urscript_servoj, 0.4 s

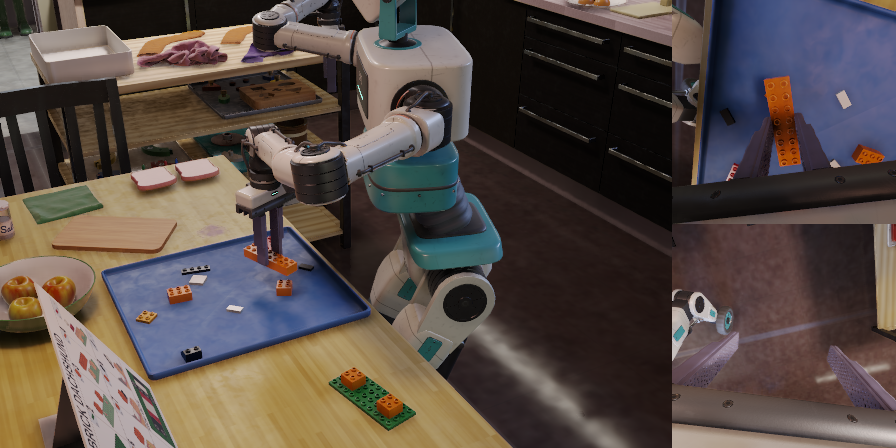R joints 96 18 77 108 -99 -99 -128, 170 -603 977, 0 0 -100, 0 -100 0, 128. L joints 91 49 -100 124 85 -81 30, 361 177 847, 0 -1 -100, 72 70 0, 30. Torso joints 329. Base. Camera 336 1656 1682, -7 -88 -46, -100 9 -2
servoj([1.6757, 0.3197, 1.3450, 1.8873, -1.7281, -1.7224, -2.2300]) # right
rq_move(0) # right
servoj([1.5796, 0.8534, -1.7500, 2.1706, 1.4764, -1.4172, 0.5236]) # left
rq_move(195) # left
set_torso([0.329])
set_base([0.000, 0.000, 0.0000])

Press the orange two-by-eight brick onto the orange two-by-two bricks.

servoj([1.5824, 1.2234, -1.7613, 2.3285, 1.4529, -1.4376, 0.2692]) # left
rq_move(255) # left
set_base([0.000, 0.000, 0.0001])
